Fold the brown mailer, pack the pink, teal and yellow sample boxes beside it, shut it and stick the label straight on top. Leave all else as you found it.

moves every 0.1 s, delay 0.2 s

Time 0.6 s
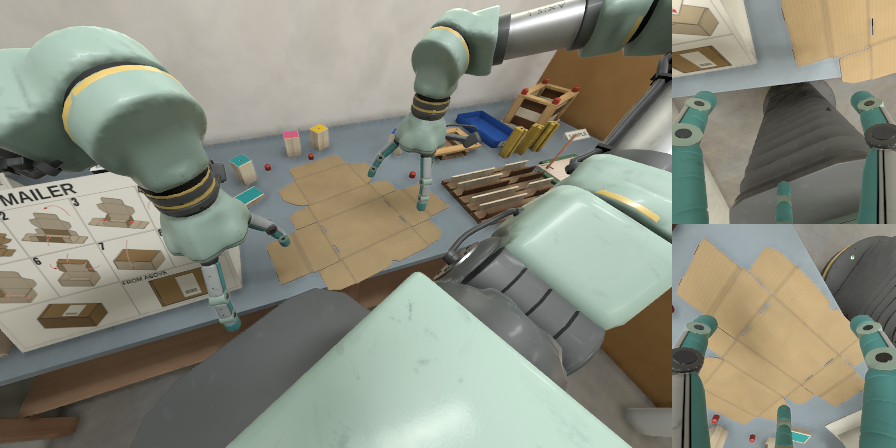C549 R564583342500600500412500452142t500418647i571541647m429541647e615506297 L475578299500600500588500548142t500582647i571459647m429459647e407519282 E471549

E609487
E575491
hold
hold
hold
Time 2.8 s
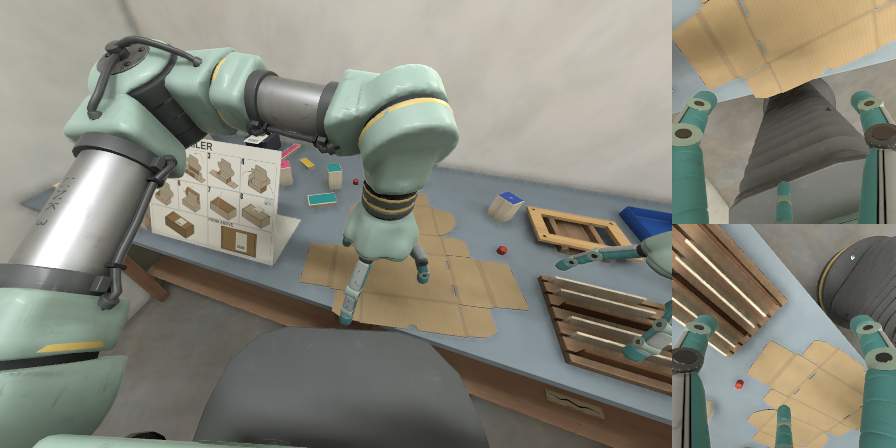C545 R612584291500600500400500505142t500418647i571541647m429541647e633507226 L515580301500600500600500495142t500582647i571459647m429459647e448520323 E503545

B482453480
B485461483
B489469487
B492480492
B496490496
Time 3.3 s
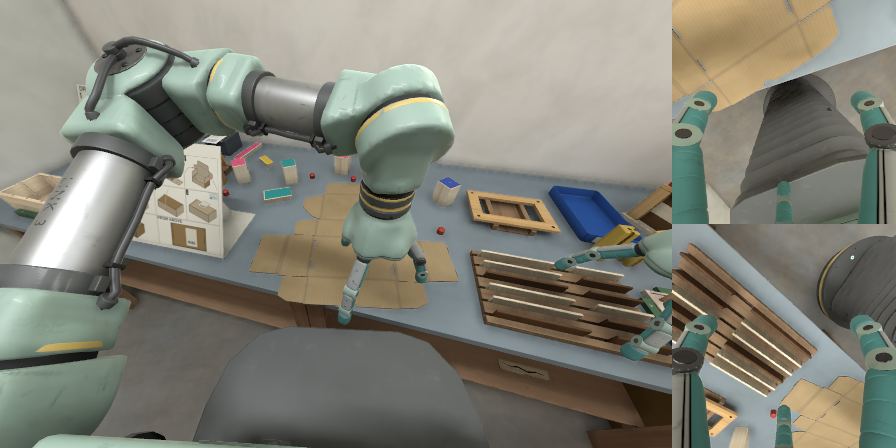C545 R612585291499600500400499505142t500418647i571541647m429541647e632507227 L514580302499600500600501495142t500582647i571459647m429459647e446520323 E503545

hold
hold
hold
hold
hold
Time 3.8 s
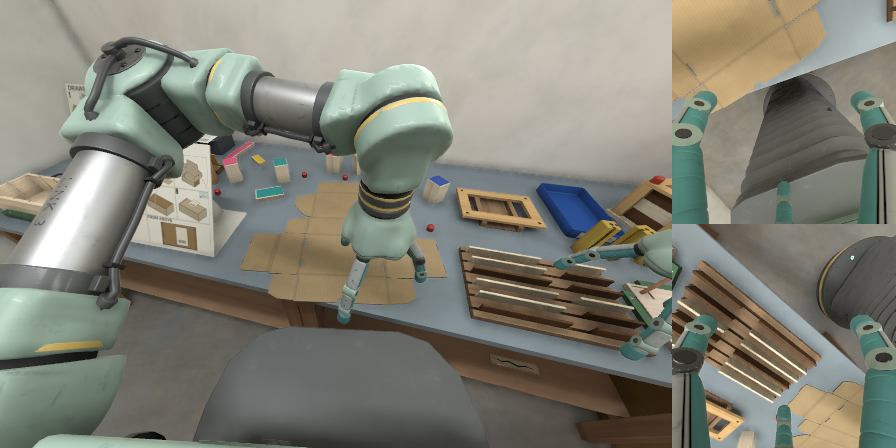C545 R613584291500600500400500505142t500418647i571541647m429541647e634507226 L515580301500600500600500495142t500582647i571459647m429459647e448520322 E503545

hold
hold
hold
hold
hold
